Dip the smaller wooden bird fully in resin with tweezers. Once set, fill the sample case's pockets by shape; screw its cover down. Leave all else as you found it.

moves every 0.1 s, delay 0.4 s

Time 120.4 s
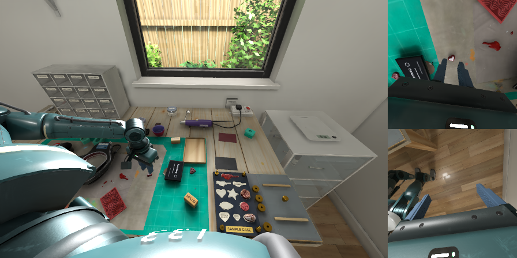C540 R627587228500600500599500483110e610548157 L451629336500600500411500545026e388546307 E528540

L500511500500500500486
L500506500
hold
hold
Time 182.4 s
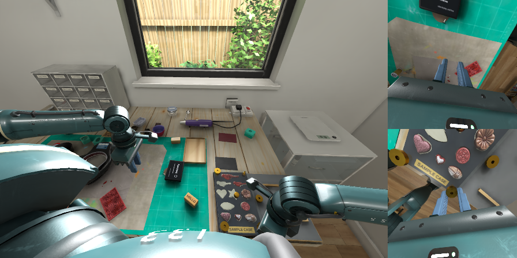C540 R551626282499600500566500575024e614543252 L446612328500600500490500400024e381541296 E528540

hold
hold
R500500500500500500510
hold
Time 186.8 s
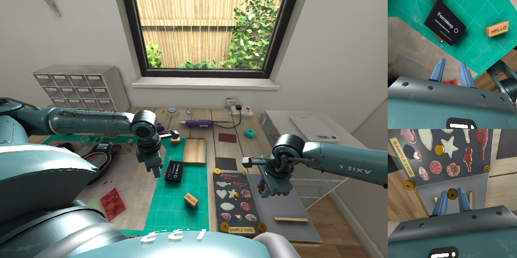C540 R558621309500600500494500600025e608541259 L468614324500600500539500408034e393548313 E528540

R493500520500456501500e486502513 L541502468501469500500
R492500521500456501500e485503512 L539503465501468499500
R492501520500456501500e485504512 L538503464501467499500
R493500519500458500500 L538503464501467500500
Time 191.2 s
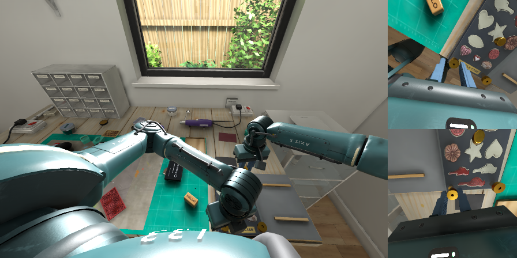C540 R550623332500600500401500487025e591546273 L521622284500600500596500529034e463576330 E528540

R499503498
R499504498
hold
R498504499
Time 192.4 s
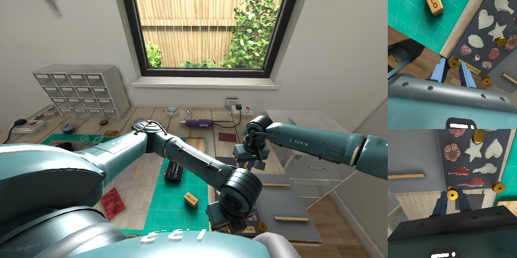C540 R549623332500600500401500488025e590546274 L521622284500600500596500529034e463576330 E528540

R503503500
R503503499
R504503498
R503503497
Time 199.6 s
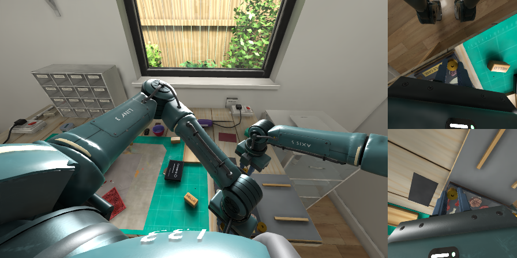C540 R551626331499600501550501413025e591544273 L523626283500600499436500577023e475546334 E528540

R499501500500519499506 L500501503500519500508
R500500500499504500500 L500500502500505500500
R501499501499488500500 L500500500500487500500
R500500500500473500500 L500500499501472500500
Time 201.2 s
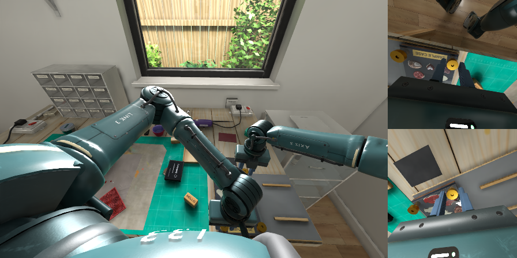C540 R550626331500600500599500487031e591546273 L523627284499600500400499496031e473550335 E528540

R500501500499446501500 L500500499501446499500
R500501500500445501500 L500501500501445499500
R500500500500445500500e499498501 L501500500501445500500
R500499500500445500500 L500500500501446500500e497512497
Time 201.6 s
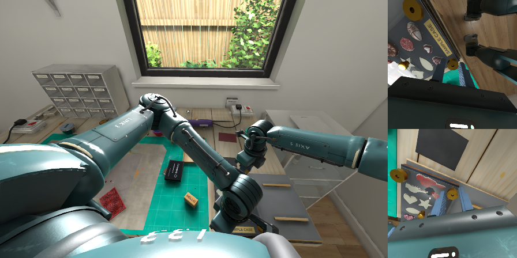C540 R550626331500600501577499563031e591546273 L523626283499600500435499424031e471556334 E528540

R499499500499445501500 L500500499502445499500
R500500500499445501500 L500500499502445499500
R500501500500445501500 L500500500501446500500
R500500500500445501500 L500500500501445500500
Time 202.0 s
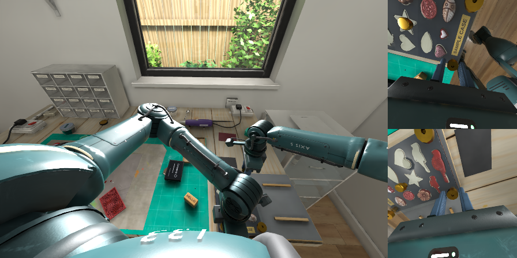C540 R551626331500600501506499600031e591547273 L523626283499600499512499401031e468562333 E528540

R500500500500445500500 L500500499501445499500e496514495
R500500500500446500500 L501500499501446499500
R500500500499455500500 L500500500501455500500
R500500500499466500486 L500500500501466500485
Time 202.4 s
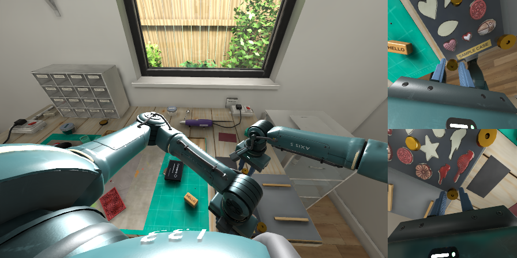C540 R550626331500600500431499572031e592547273 L523626283499600500581500441031e466569332 E528540

R500500500500480500500 L500500500501480499500
R500500500500493500500
L501500500500499500500
hold
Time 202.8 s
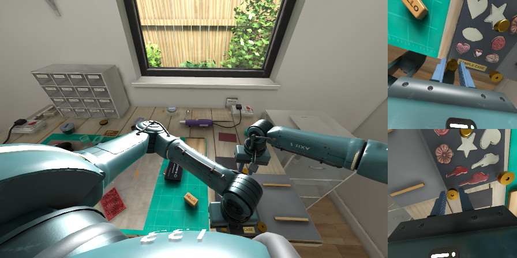C540 R551626331500600500400500508031e592548273 L523626283499600500599501510031e464575329 E528540

hold
R500500500500500501490
hold
R500500500500500500500
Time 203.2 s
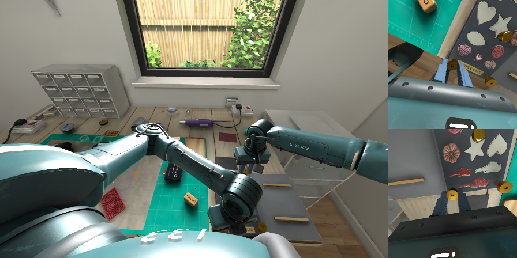C540 R551626331500600500400500496024e592548273 L523626283499600500598501522024e464577329 E528540

hold
hold
R500500500500514500500 L501500500500514500500
R500500500500529500500 L501500500499529500500
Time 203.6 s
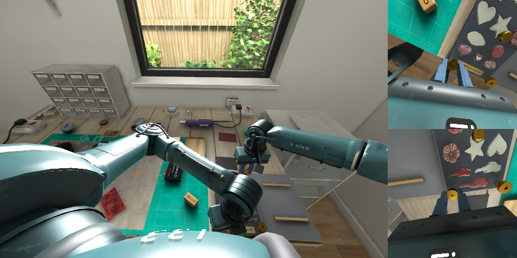C540 R551626331500600500400500496024e592548272 L523626283499600500598501522024e464577329 E528540

R500500500500541500500 L501500500499541500500e505484506
R500500500500550499500 L500500501499551500500
R500500500501554499500 L500500501499555501500
R500500500500554499500e498495502 L500501501499555501500
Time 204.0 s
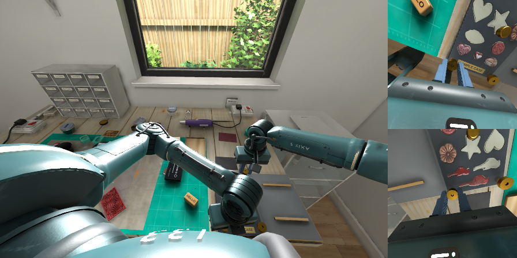C540 R551626331500600500401500510024e592548273 L523626283499600500600501508024e464577329 E528540

R500500500500554499500 L500501501499555501500
R500500500500555499500 L500501500499555501490e507482504
R500500500500555499500 L499501500499555501500
R500500500500555499500 L499501501499555501500
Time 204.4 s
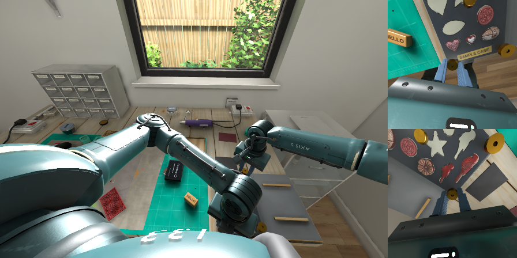C540 R551626331500600501434499575024e592548272 L523626283500600500578500438024e466570331 E528540

R500500500500555499500 L499501501499555501500
R500500500500555499500 L499501501499554501500
R500501500500555499500 L499501501499554502500
R500501500501555499500 L499501502499555502500e506484502
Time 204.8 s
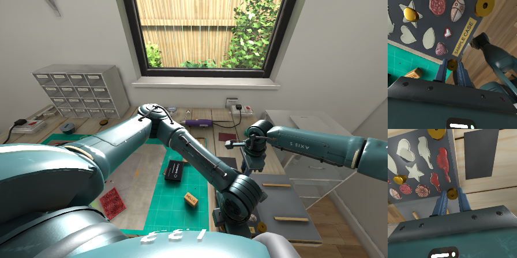C540 R550626331500600500510500600024e591547273 L523627283500600500507500400023e468563333 E528540

R500501500501554499500 L499501502499555501500
R500500500500554499500 L499501502499554501500
R500500500500555499500 L499501502499554502500
R500500500500555499500 L499501502499554502500
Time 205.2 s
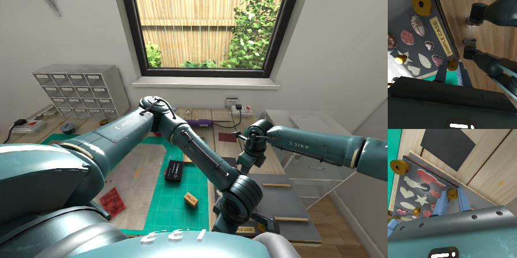C540 R550626331500600500580500560024e591546273 L523627283500600500432500427023e470557334 E528540

R500500500500555499500 L499501503499555502500e505486500
R500500500500556499500 L499501503499556502500
R500500500500555499500e497493502 L499501503499554502500
R500500500500554499500 L500501503499554502500
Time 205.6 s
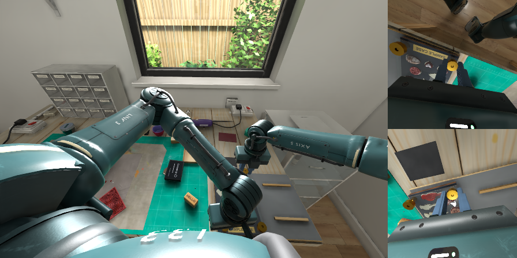C540 R551626331499600501599501483024e591546273 L523626283500600500400500500023e473551335 E528540

R500500500499554499500 L500501503500555501500
R500500500499554499500 L500501503500554501500
R500500500500546499500 L500501503500546501500
R500500500500536499510 L500501503500535501510
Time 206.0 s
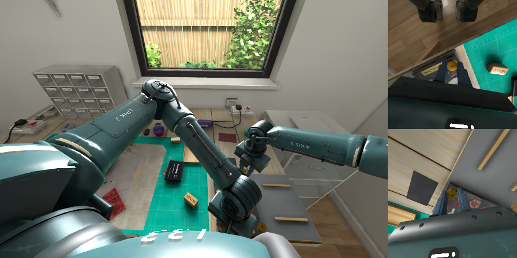C540 R551627331499600501554501416024e591545273 L523627283500600499432501573023e475547334 E528540

R500500500500520500507 L500501503500520500508
R500500500500505500500 L500501502500505500500
R500500500500488500500 L500500500500487500500
R500500500500473500500 L500500499501472500500
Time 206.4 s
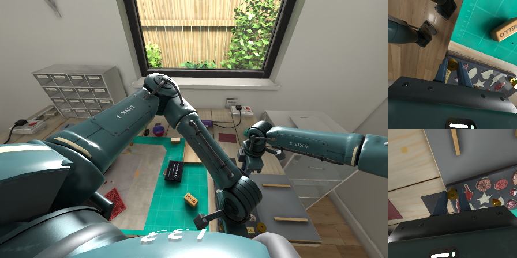C540 R551627331500600501485501401024e590544274 L523628283500600500499500600023e477542334 E528540

R500501500499459501500 L500500500501459500500e498505501
R500500500499450501500 L500500500501450499500
R500500500500446500500 L500499500501446499500
R500500500500445500500 L500500500501445499500
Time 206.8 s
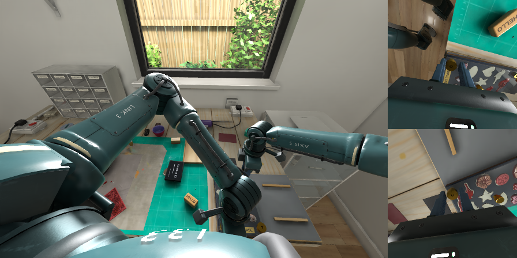C540 R551627331500600501486501401031e590544274 L523628283500600500496500600031e477542334 E528540

R500500500500445501500 L500501499501446500500
R500500500500445501500 L500500499502445500500
R500500500500445501500 L500500500502445499500
R500500500499445500500e499499501 L500500500501445499500e495510500
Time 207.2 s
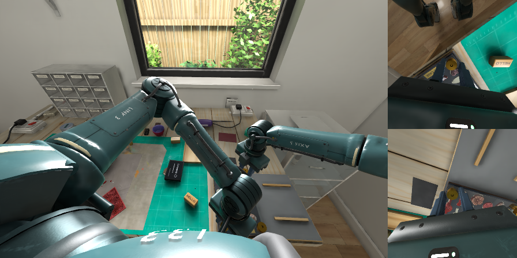C540 R550626331500600500557500418031e590545273 L523627283500600500429500571031e475545334 E528540

R500500500499445500500 L500500500501445499500
R500500500500445501500 L501500499501445500500
R501501500500446501500 L500500499501446500500
R500500500500445501500 L500500500502446499500
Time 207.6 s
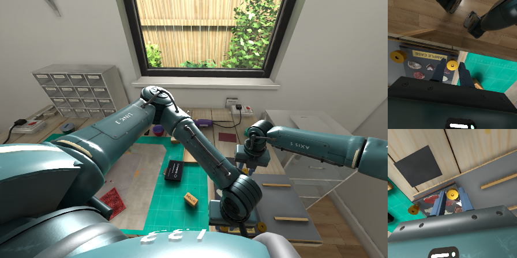C540 R550626331500600501599500486031e591546273 L523627283500600500400500496031e473551335 E528540

R500500500500445500500 L500500500502446499500
R500500500500445500500 L500500499501445499500e496512498
R500500500499446501500 L500500500501445500500
R500500500499445501500 L500500500501445500500
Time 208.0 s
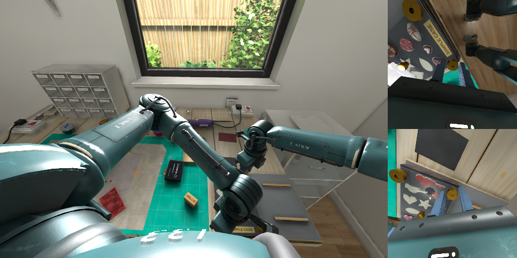C540 R551626331500600500578500563031e591546273 L523627283499600500435499424031e471556334 E528540

R500500500500445501500 L500500500501446499500
R500500500500445500500 L500500500501445499500
R500500500500445500500 L500500499501445500500e496514496
R499500500499445501500 L501500499502445500500
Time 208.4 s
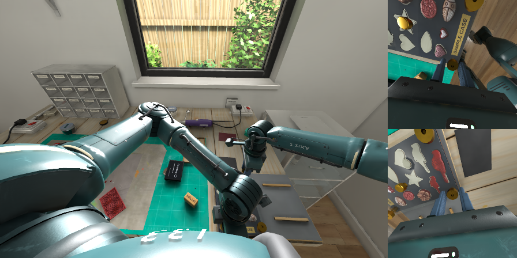C540 R551626331500600500506500600031e591547273 L523627283499600500512500401031e469562333 E528540

R500500500499445501500 L501500499502445499500
R500501500500447500500 L500501500501447499500
R500500500500454500500 L500500500501455499500
R500500500499465500485 L500500500501465500485e498508497
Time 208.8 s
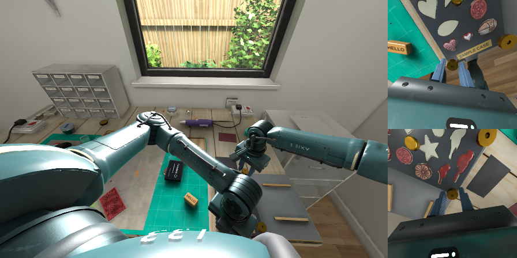C540 R551626331500600501431500572031e592548273 L523627283499600500581500441031e466569332 E528540

R500500500500480500500 L500500499500480500500
R499500500500492500500 L500500500500493500500
hold
hold
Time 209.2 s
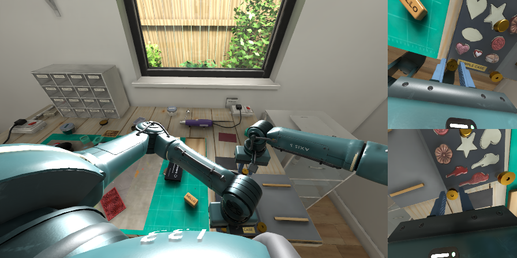C540 R551626331500600500400500508031e592549272 L523627283500600500600500510031e464576329 E528540

hold
R500500500
hold
hold
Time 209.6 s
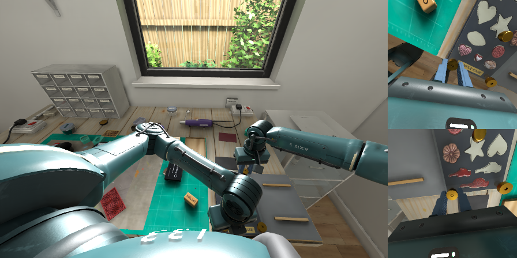C540 R551626331501600500400501495024e591549273 L523627283499600500598501521024e464577329 E528540

R500500500500514500490e499496501 L500500500500514500500
R500500500500529500500 L500500500499529500500
R500500500501542500500 L500500500499541500500
R500500500501551500500 L500500500499550501500
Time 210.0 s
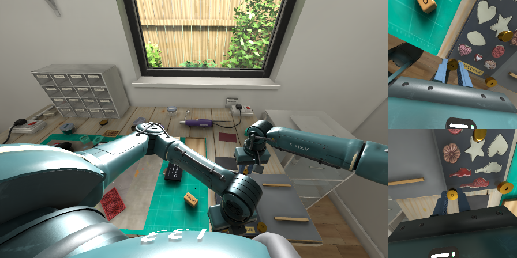C540 R551626331501600500400501495023e591549273 L523627283499600500598501521024e464577329 E528540

R500500500501554499500 L500500500499554501500
R500500500500554499500 L500500500499554501490e506482506
R500500500500555499500 L500500501499555501500
R500500500500555499500 L500500501499555501500
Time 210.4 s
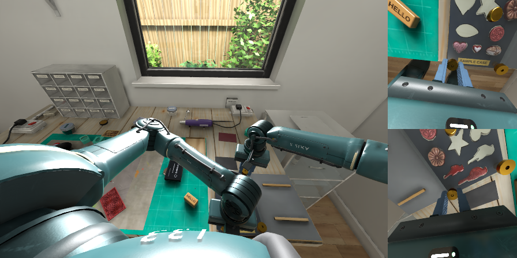C540 R551626331500600500410500543023e591548273 L523627283500600500597500474023e465574330 E528540

R500500500500555499500 L500500501499555502500
R500500500500555499500 L500501501499554501500e507483503
R500500500500555498500e498495501 L500501501499554501500
R500500500500555498500 L500501501499555501500
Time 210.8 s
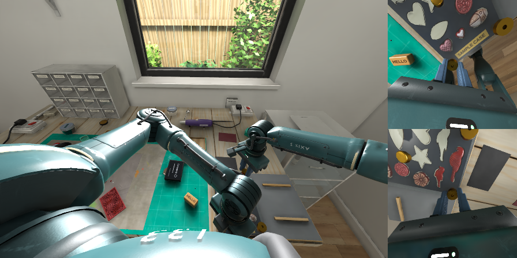C540 R550626331499600500469499595023e591548273 L523627283500600500547500411023e467566333 E528540

R500500499500554499500 L500501501499554501500
R500500499500554499500 L500501501499554501500
R500500499500555499500 L500501501498555501500
R500500499500556499500 L500501501498555502500
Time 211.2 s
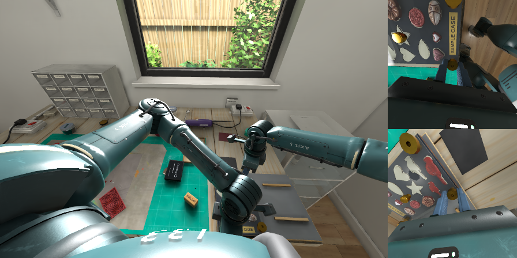C540 R550626331500600500550500587023e591547273 L523627283500600500466500406023e469559334 E528540

R500500499500555499500e499496501 L500501501499555502500
R500500499500555499500 L500501501499555501500e506486500
R500500499500554498500 L500501502499554501500
R500500499500554498500 L499501502499554502500
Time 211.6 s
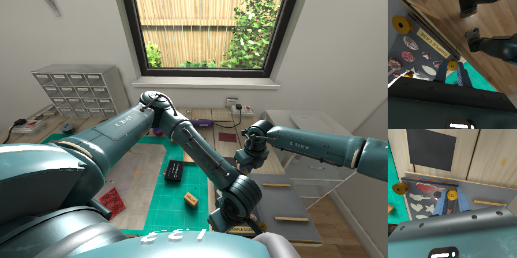C540 R551626331499600500597500523023e591547273 L523627283500600500408500460023e471554334 E528540

R500500499500555499500 L499501502499555502500
R500500499500555499500 L499501502499555502500e506486499
R500500499500555499500 L499501502499555501500
R500500500500554499500 L499501502500553501500
